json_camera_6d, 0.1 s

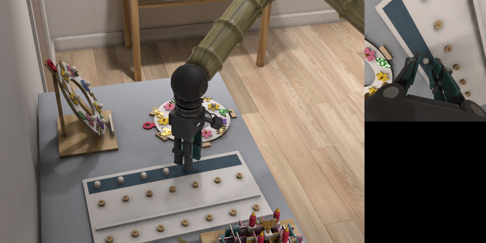R 14 89 1354, -1 78 63, -51 53 -68, 30. Camera 961, 1 -79 -62
{"arm": {"position": [0.014, 0.089, 1.354], "rotation": [0.861, 0.326, -0.391, -0.509, 0.534, -0.675], "gripper": 0.030}}

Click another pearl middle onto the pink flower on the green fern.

{"arm": {"position": [0.014, 0.090, 1.357], "rotation": [0.860, 0.327, -0.391, -0.510, 0.532, -0.676], "gripper": 0.030}}
